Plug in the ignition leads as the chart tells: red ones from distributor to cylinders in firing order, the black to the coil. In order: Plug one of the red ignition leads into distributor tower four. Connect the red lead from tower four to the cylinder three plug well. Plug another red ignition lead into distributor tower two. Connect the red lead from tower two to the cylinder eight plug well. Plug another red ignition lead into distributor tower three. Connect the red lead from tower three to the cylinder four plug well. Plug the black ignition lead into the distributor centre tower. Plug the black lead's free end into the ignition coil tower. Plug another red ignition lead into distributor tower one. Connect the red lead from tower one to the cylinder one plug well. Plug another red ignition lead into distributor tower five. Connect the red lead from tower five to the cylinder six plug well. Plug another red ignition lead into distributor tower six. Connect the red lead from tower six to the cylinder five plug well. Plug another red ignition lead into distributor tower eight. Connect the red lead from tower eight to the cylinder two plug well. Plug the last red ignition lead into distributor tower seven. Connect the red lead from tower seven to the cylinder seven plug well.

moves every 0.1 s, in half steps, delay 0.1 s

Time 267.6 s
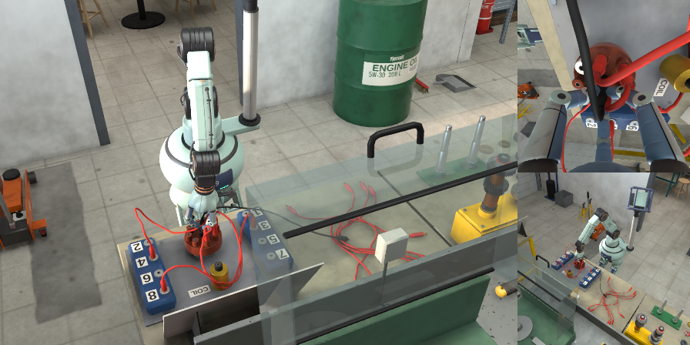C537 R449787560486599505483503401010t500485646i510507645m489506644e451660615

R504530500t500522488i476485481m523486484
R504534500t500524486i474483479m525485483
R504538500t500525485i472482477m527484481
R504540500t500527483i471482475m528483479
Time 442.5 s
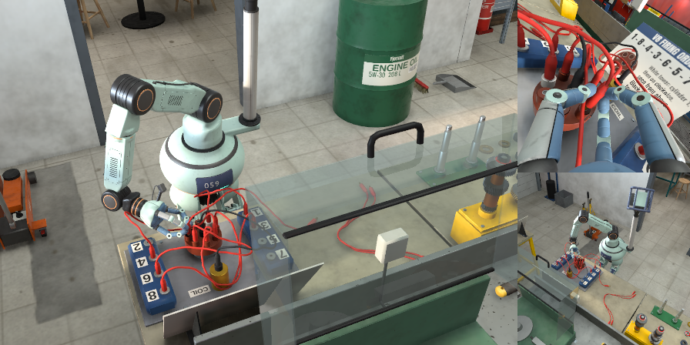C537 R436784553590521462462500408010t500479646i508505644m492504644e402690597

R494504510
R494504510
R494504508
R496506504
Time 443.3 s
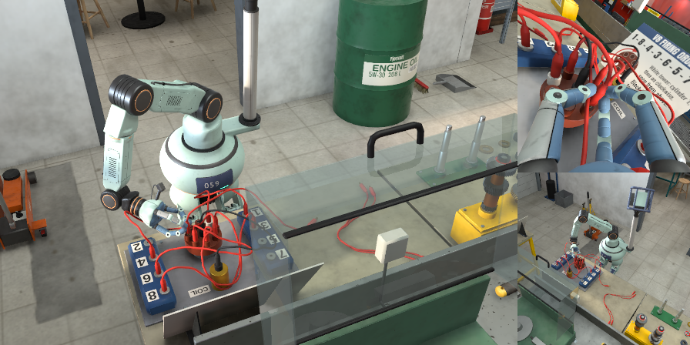C537 R435785555590520462462500408011t500479646i510505644m493505644e400691597

R504506498
hold
R502504498t500515494i488494493m509494494
R500504498
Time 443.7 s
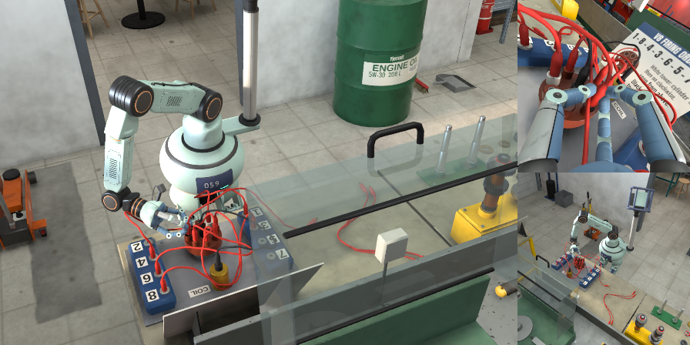C537 R435786555590520462462500408011t500479646i510505644m493505643e401691596

R498504500
hold
hold
Ri488492493
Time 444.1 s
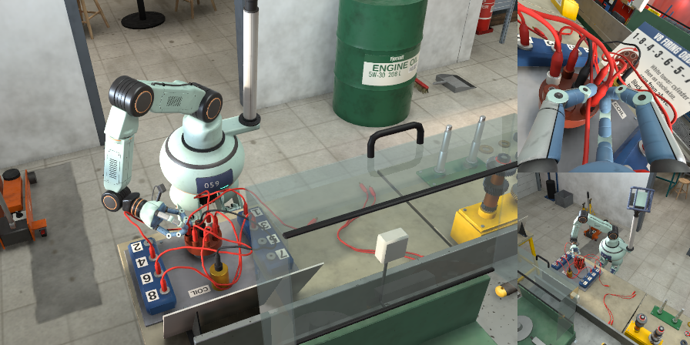C537 R435786555590520463462500408010t500480647i509506644m495506643e401691596

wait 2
R498504500
R496506502
R494506502
hold
R498506500
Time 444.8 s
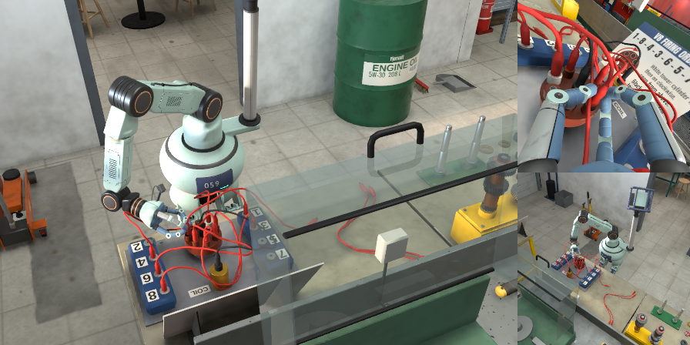C537 R435786555590520462462500408010t500480647i509506644m495506643e400691597

R500506502
R498506504
R496506504
R494504502
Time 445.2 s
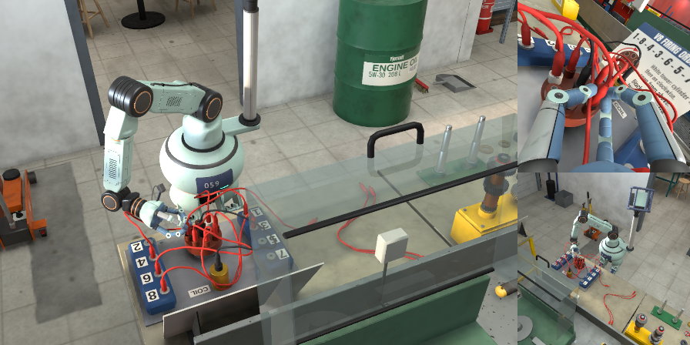C537 R435786555590520462462500408010t500481647i509506644m495506643e400692597

R494504498
hold
R500504498
hold
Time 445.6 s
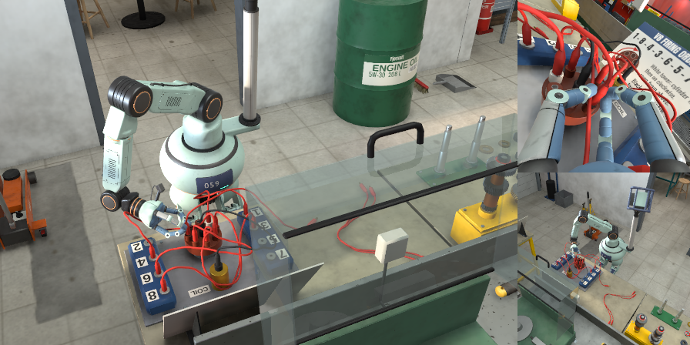C537 R434786555590520462462500408010t500481647i509506644m496506643e400692597

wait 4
Rt500507497i494496496m503496497
R500504500500500502500t500501500i499500500m501500500
Rt500498500i502501500m498501500
R500504500500500504500t500496500i503502500m496502500
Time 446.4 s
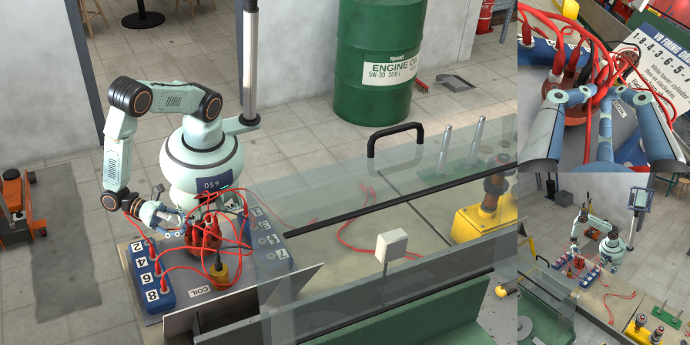C537 R434786555590520463462500408011t500480647i510507645m496507643e400691597

R500502498502500506500t500494499i508504500m489505501
R502498500504502508500i509504501m487505503
R502498500507502516500t500499499m489503503
R502496500507502522500t500502500m493501502
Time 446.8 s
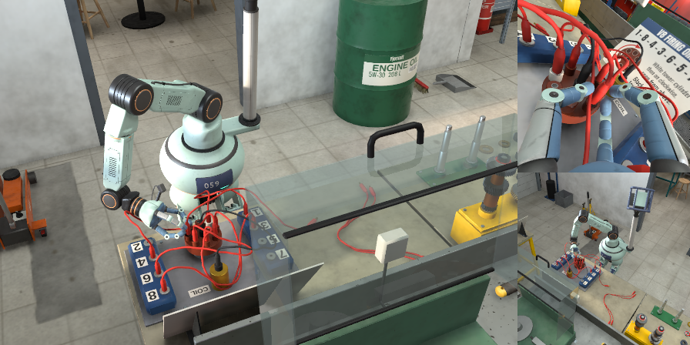C537 R435787555589525462461500408025t500474646i516510645m488510644e401689598

R504494500511502526500m496501502
R504494500513504529500i501500501
R504494502516506533500
R504494502516508533500m499500500
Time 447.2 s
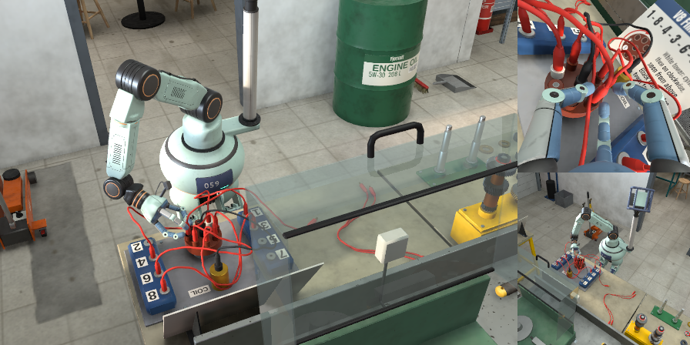C537 R435786555582544463459500409031t500476646i520512646m480512646e408679602

R504496500515508531500
R504496500515508531500
R506496500515510531500
R506496500515512531500
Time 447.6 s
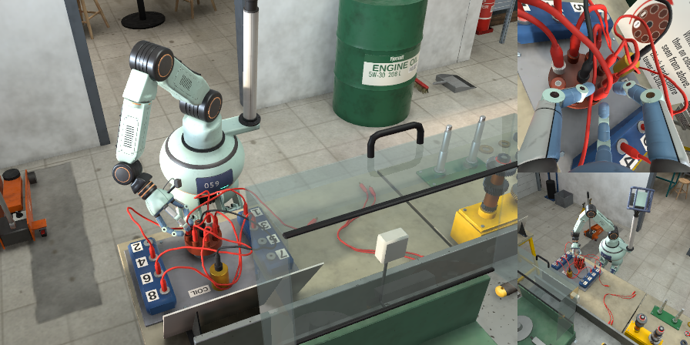C537 R436786556566566465454500411032t500476646i521512647m480512647e419667609

R506498500517512529500
R504498498517514527500
R504498498517514527500
R504498500519514527500
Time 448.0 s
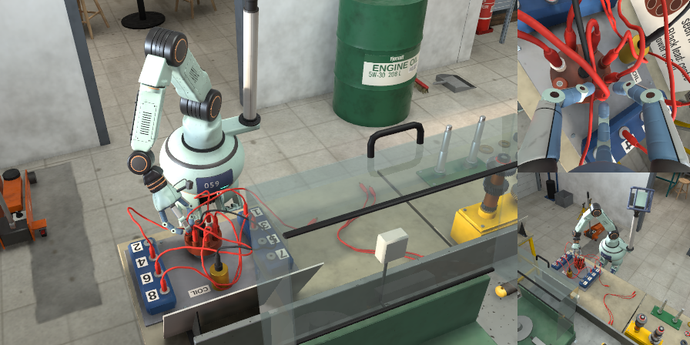C537 R436786556547583470445500416032t500476646i521512647m480512647e429660615

R506500500519516525500
R506500498519518525500
R506500496519520523500
R504500496519520521500
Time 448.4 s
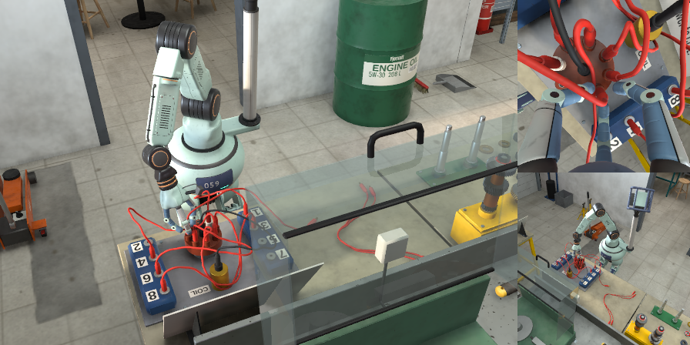C537 R437786556526594478436500423032t500476646i521512647m479512647e437657619

R504502498521518521500
R504502498521518519500
R502502498517516517500
R500502498515514513500
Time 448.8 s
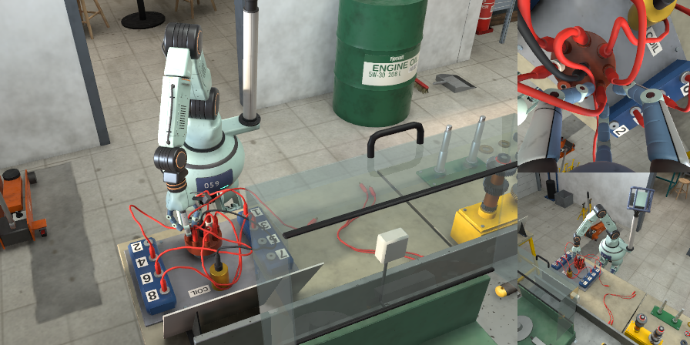C537 R437786556509599491426500433032t500476646i521512647m479512647e441658617

R500502498510510510500
R500502498508506508500
R500502500504504504500
hold
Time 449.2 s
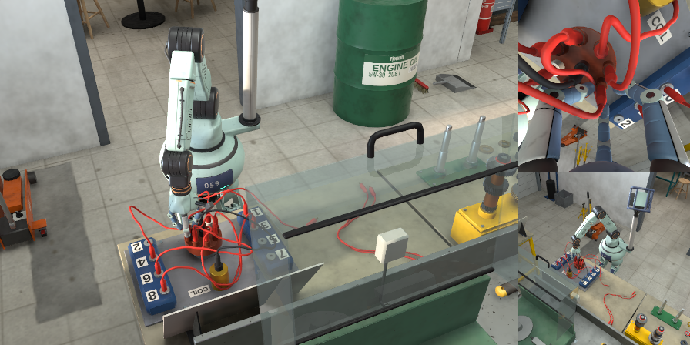C537 R437787556500600499421500439032t500476647i521512647m479512647e443660614

R500500500
hold
Rt500501500
hold
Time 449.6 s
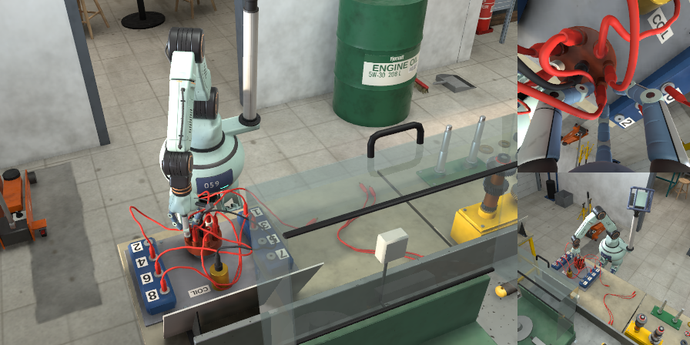C537 R437787556500600500420500439032t500476647i521512647m479512647e443660614

hold
hold
hold
R500502500
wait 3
R498502502t500506500i495497500m504498500
R498502506
R498500504t500506500m504497500
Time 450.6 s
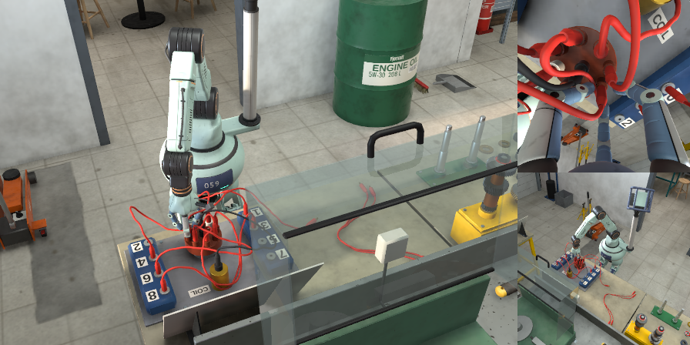C537 R437787556500600500420500439031t500476647i520512647m480512647e443660614

Rt500506500i495497500m504497500
Rt500505500i495498500m504497500
Rt500503500i498499500m502499500
Rt500508496i492495495m508496496
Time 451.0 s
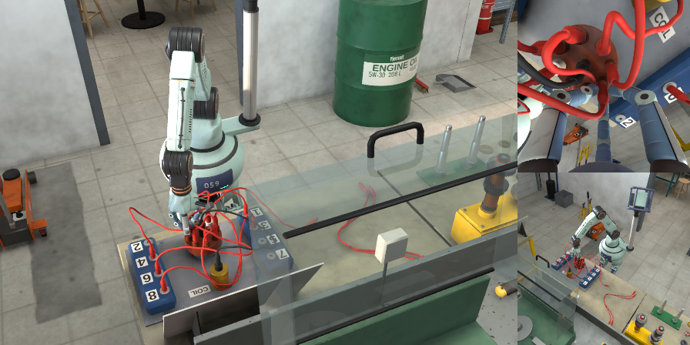C537 R437787557500600500420500439018t500483648i514508647m485508647e443660615

Rt500511495i488493493m511494494
Rt500511495
hold
Rt500510495i489493494m509495495
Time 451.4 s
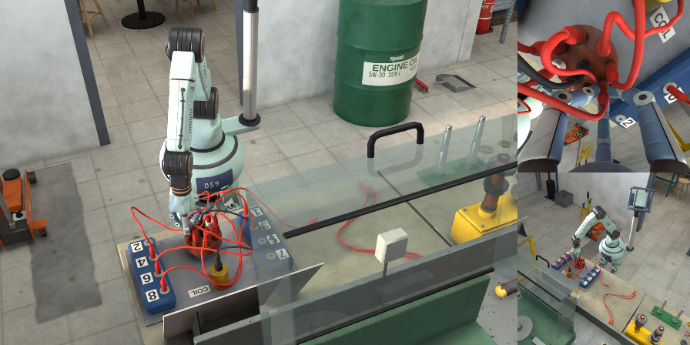C537 R437787556500600500420500439011t500485646i512507646m489506645e443660615

hold
Rt500510496m509495496
hold
hold
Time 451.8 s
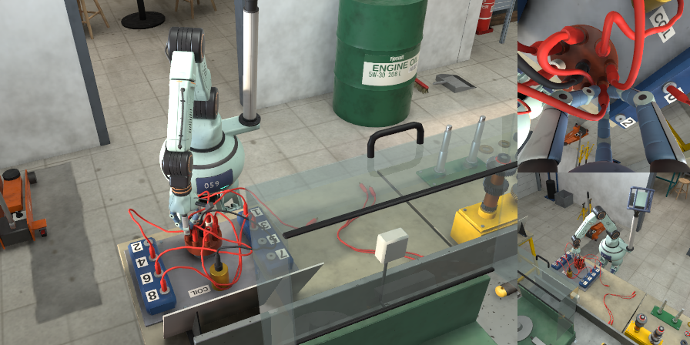C537 R437787556500600500420500439011t500486646i512507646m489506645e443660615

Rt500509496i490494495m508495496
Rt500507497i492495496m506496497
R498500502498500498500m505497497
R498502502496500498500t500506497i493496497m504497498
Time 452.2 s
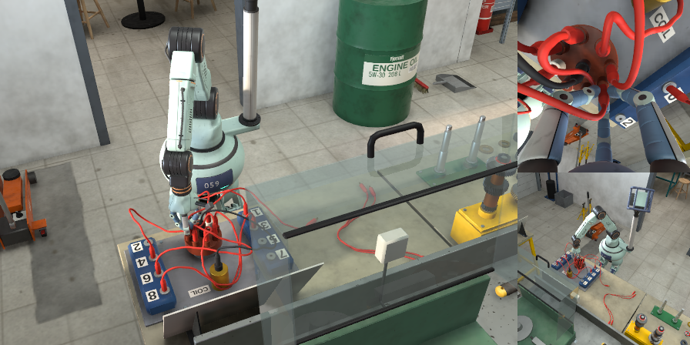C537 R437787556500600499421500439011t500486647i512508646m489506645e443660615

R500506502496500498500i494496497m504498498
R500512502
R500518500m504497498
R500524500t500507497i491494496m506496497
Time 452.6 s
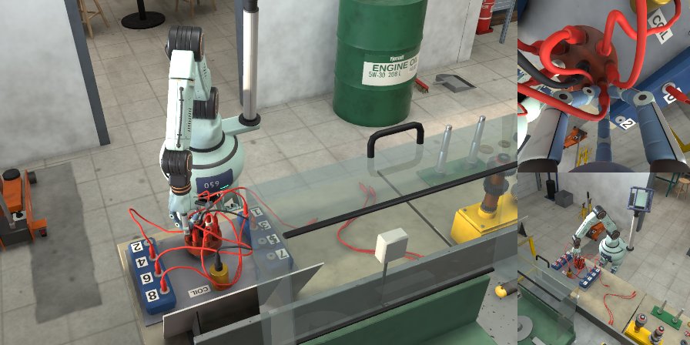C537 R437787557501600497421499439011t500486646i512508646m490507645e443659615

R500528500t500510496i488492494m509494495
R498532502t500512495i485490492m512492494
R498534502t500513494i483489490m514491492
R500530500t500514493
